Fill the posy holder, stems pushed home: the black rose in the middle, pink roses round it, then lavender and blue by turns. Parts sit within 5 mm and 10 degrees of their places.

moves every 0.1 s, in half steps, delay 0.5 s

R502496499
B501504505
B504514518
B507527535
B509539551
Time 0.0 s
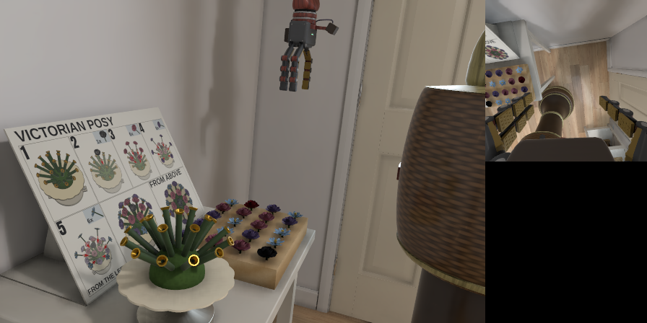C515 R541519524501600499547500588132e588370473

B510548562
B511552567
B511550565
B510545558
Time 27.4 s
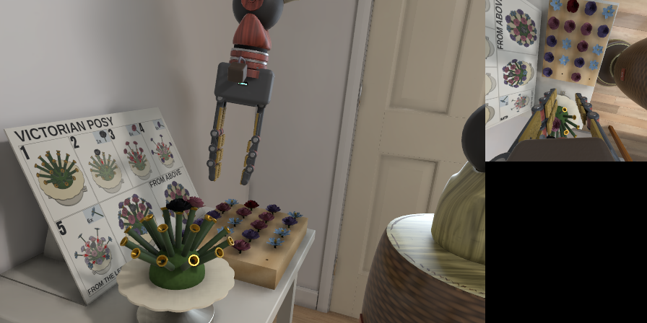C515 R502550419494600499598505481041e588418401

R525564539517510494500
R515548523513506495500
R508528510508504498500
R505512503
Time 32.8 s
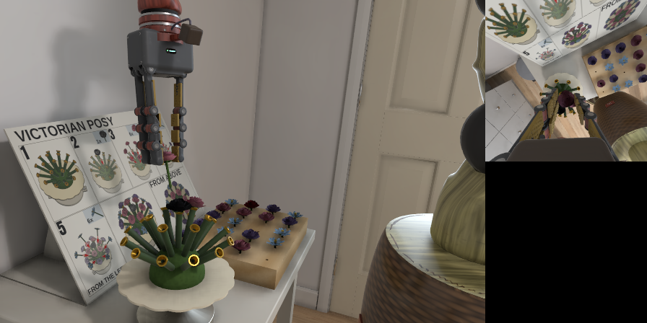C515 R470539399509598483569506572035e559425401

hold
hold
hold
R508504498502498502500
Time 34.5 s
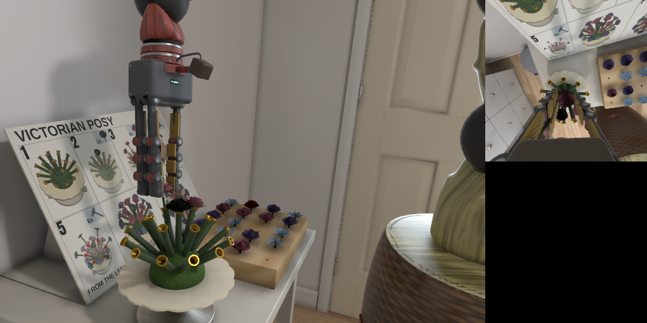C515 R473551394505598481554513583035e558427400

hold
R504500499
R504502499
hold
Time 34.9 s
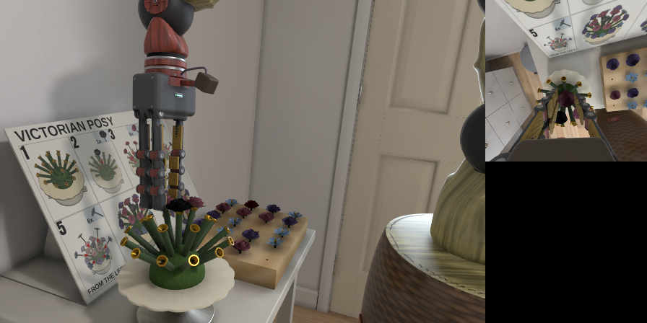C515 R474554392505598481554514583035e558427400

hold
R502498502
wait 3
R502496502
hold
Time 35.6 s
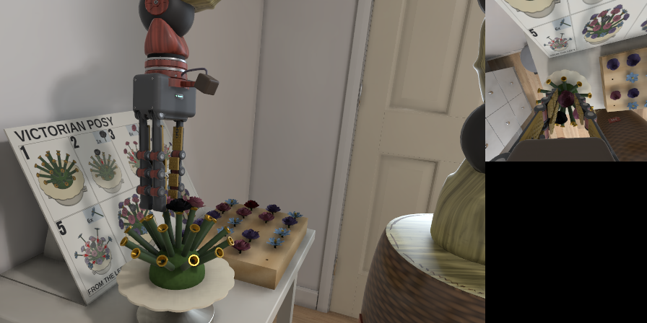C515 R474554392505598481554514583035e558427400

hold
hold
R502496502500500500505
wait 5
R502494502
R503484503
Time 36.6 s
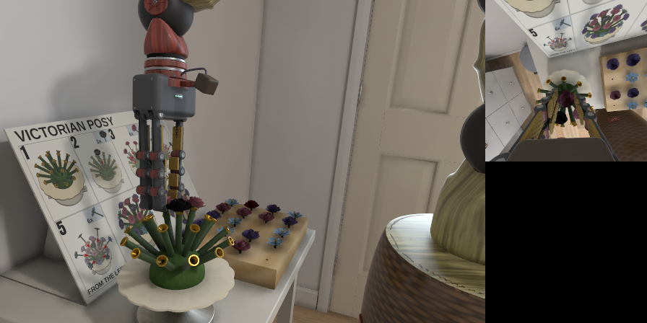C515 R474554392505598481554513583036e558427400

R506470509
R519452529502502502500
R534444552507506503503
R551458573511510504500
R564480584513510505500
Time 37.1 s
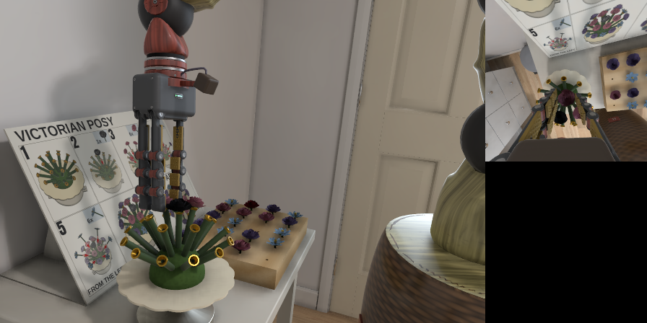C515 R474553392505598481554513583040e559427400

R569496587513512505500
R569504587515512505500
R569512589516514507500
R569518587518514506500
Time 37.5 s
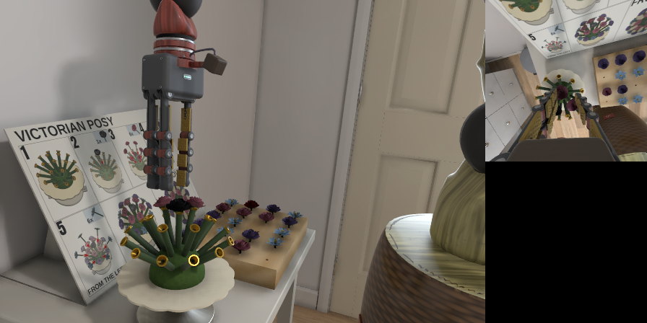C515 R479544400503599484556512582040e569422401

R570526585518514506500
R568532583516512507500
R565540582516512509500
R563548580516514509500
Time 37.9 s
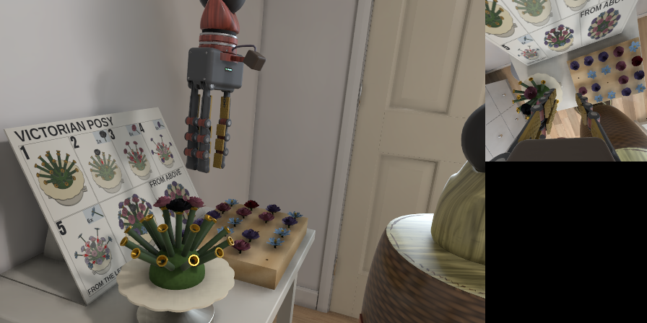C515 R493544418497600493563507578043e583419402

R559558573516514509500
R554566566514512507500
R542570552511510506500
R531566536510508506500
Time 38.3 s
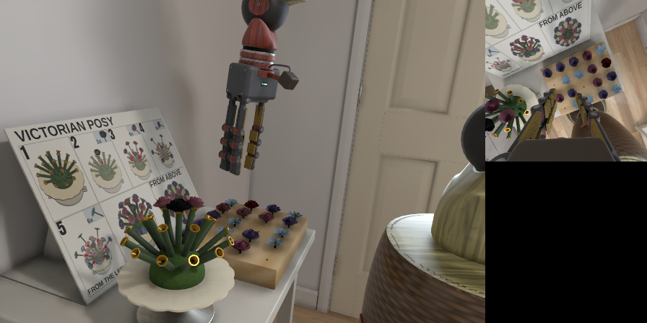C515 R507550436491600504570503572043e592418402

R519550520507504505500
R512530508507502503500
R507512503
R504504501
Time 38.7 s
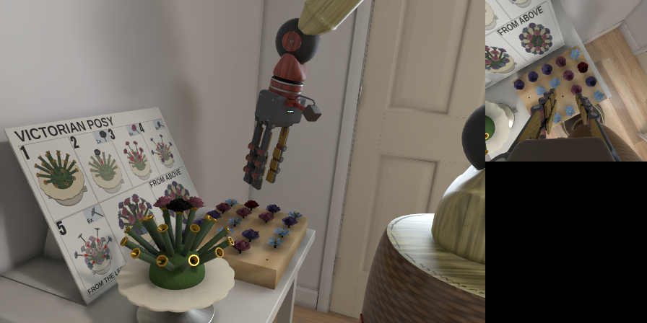C515 R519563450486598515576501565043e591421405

hold
hold
hold
R502500500
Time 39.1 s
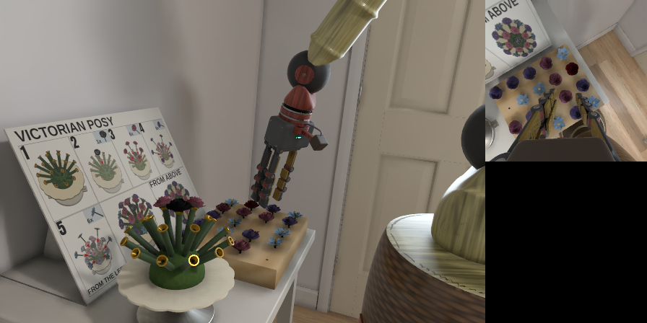C515 R522573454484597520578500563043e588423407

R500512498500502500500
R497528497
R497538497
R500538498
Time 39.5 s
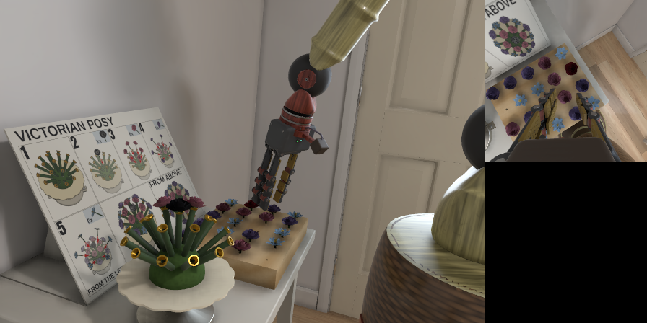C515 R522573455484597520578500563043e588423407

R504526499
R502512500
hold
R502498500
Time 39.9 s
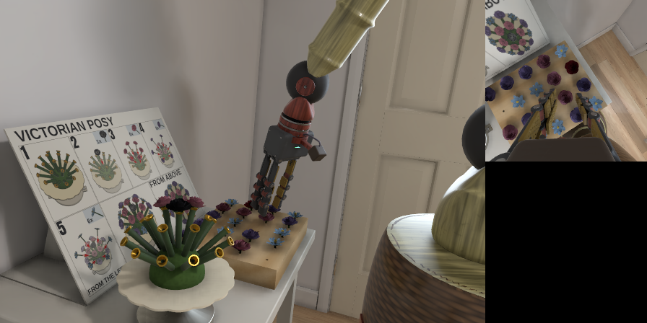C515 R521579454484597520578500562043e584426409

hold
R502498500500500500490
hold
hold
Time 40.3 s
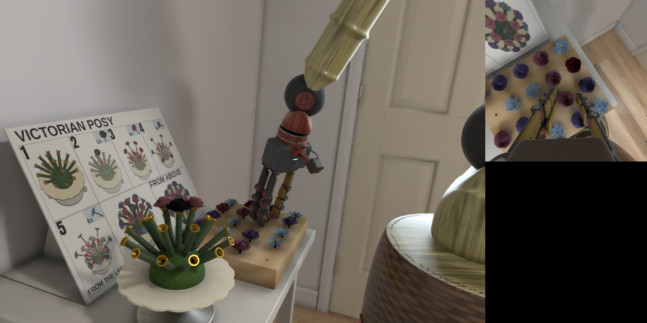C515 R521583454484597520578500562043e582428411

hold
hold
R502498500500500500494
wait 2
R502490500
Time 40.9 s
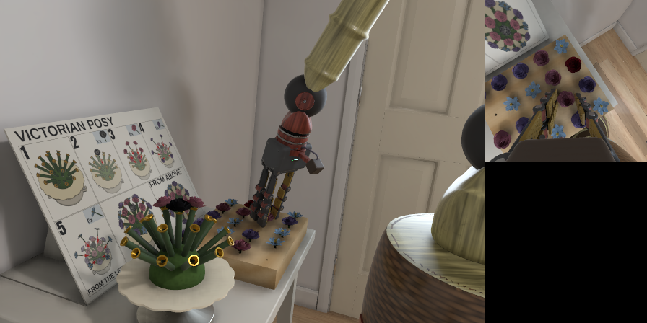C515 R521583454484597520578500562036e582428411

R502476500
R502450502
R502422502
R499404494499494496500
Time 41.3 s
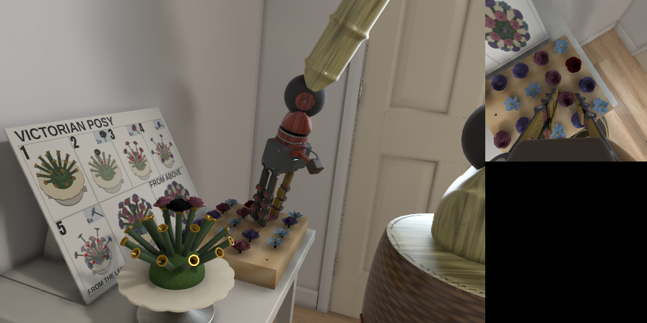C515 R521583454484597520578500562035e582428411

R489396486498484492500
R475400473499476486500
R462408459498472484500
R453420445497468484500
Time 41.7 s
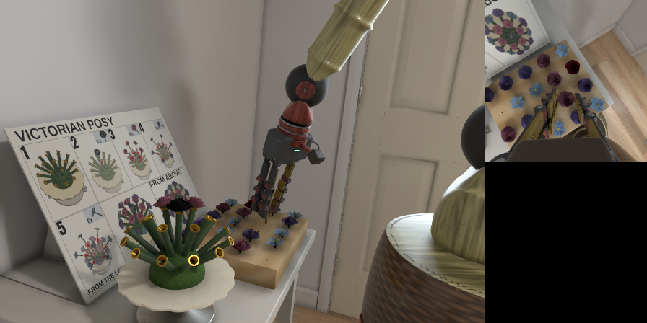C515 R521573454484597520578500562035e588424407

R447430436495466485500
R446438430495466485500
R443448427495466485500
R442456425493466485500
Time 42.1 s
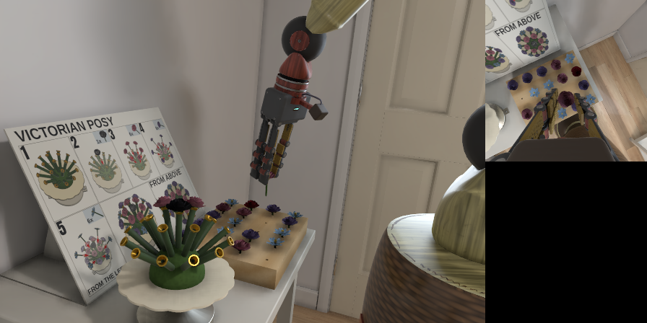C515 R517553449489598518568494573035e597418401

R440462423493466485500
R440466421491466486500
R440472421491466486500
R441478421491466488500
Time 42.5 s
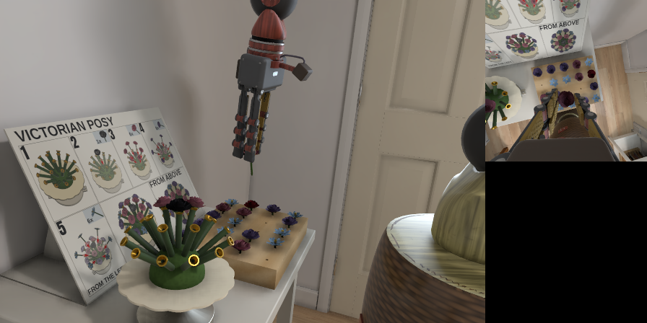C515 R505540434496599514547490588035e594416400

R439482419489466488500
R438488415489466488500
R436494416489466488500
R436502414488466490500
